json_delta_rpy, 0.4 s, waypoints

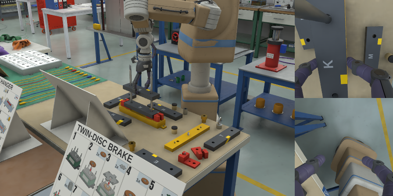R 302 -348 948, 0 0 -100, -92 -40 0, 65, tips 0 -41 145, 0 40 146. L 289 189 948, 3 -3 -100, -68 -74 0, 43, tips 0 10 146, 0 -50 147. Base. Camera 202 1570 1510, 5 -91 -40, -100 -5 -1

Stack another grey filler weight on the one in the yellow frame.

{"right": {"position": {"x": -0.1, "y": 0.0, "z": 0.0}, "grip": 0.52, "thumb": {"thumb_x": 0.0, "thumb_y": -0.8, "thumb_z": -0.1}, "index": {"index_x": 0.0, "index_y": 0.3, "index_z": 0.0}}, "left": {"position": {"x": -0.8, "y": 0.2, "z": -57.5}, "rotation": {"roll": 0.2, "pitch": -0.6, "yaw": 0.0}, "grip": 0.22, "thumb": {"thumb_x": 0.0, "thumb_y": -29.9, "thumb_z": -18.9}, "index": {"index_x": 0.0, "index_y": 47.9, "index_z": -11.3}}, "base": {"forward": 0.1, "left": -0.1, "turn_left": 0.0}}
